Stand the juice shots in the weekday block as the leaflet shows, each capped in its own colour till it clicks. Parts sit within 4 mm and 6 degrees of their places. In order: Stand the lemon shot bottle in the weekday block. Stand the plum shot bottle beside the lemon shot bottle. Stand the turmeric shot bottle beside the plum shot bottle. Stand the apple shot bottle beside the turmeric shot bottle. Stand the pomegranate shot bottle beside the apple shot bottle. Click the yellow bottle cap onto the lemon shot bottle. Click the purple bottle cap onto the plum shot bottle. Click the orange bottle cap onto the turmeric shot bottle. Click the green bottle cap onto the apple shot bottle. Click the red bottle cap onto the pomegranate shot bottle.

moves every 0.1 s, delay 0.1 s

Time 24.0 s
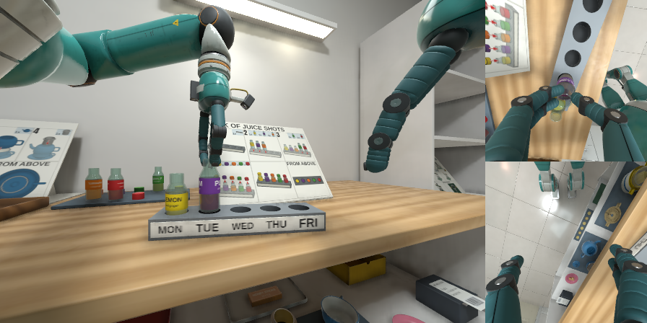C499 R546500278501600500430501571126t500425646i512574647m488574647e602451229 L485500325497600499537500407013t500516645i512489646m488482647e413450331 E546500

L500510500
L500510500
L500508500
L500506500
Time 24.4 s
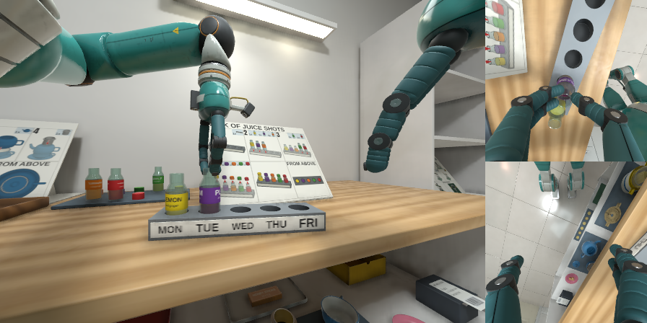C499 R546500278501600500430501571126t500425646i512574647m488574647e602451229 L485504325497600499537500407013t500516645i512489646m488482647e412450331 E546500

L500505500t500486494m500516494
L500503500
L500501500
hold
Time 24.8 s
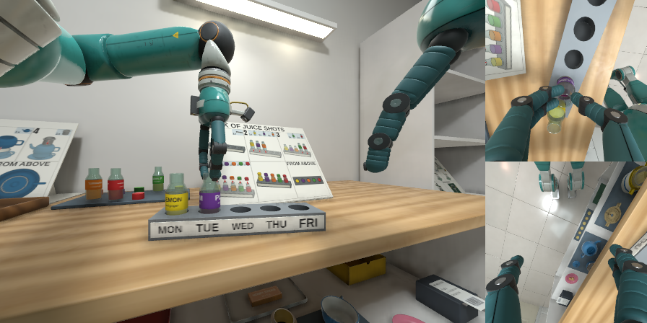C499 R546500278501600499430501571126t500425646i512574647m488574647e602451229 L485506325498600499537500407013t500516645i512489646m488482647e412450331 E546500

hold
L500502500500500501500t500493497i500504498m500508497
L500503500t500499500i500501500m500501500
Lt500501500i500498500m500498500
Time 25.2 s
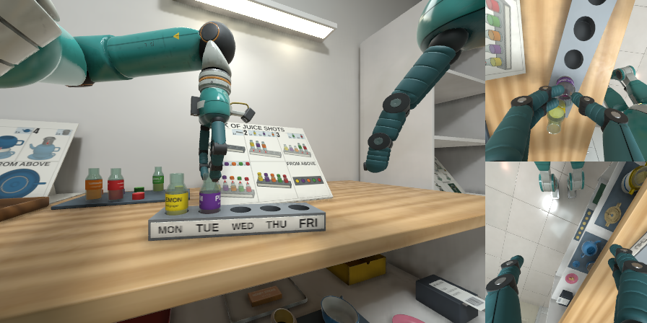C499 R546500278501600500430501571126t500425646i512574647m488574647e602451229 L485506325497600499537500407015t500517645i512489646m488481647e413451332 E546500

Lt500502500i500497500m500497500
L499502500t500503500i500496500m500496500
Lt500508500i500488500m500492500
Lt500516500i500480500m500486500
